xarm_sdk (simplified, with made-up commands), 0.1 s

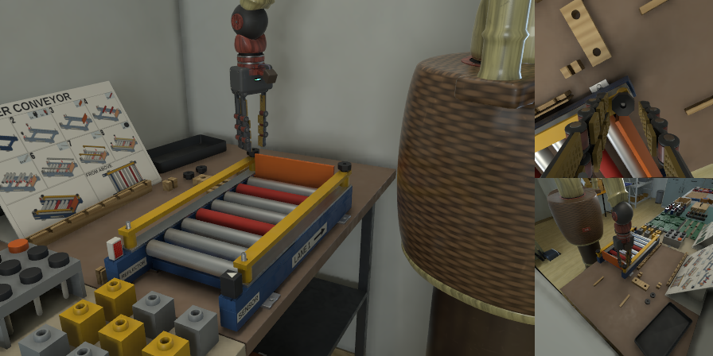R 607 105 143, 0 0 -100, -4 -100 0, 37. Base. Camera -318 766 487, 74 -56 -36, -61 -79 -2
arm.set_servo_cartesian([607.5, 104.6, 142.9, -179.9, -0.1, -2.1])
arm.set_gripper_position(238)
base.move(0.0, 0.0, 0.0)

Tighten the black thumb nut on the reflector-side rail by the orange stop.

arm.set_servo_cartesian([607.7, 104.6, 143.0, -179.9, -0.1, -2.1])
base.move(0.1, 0.1, 0.0)
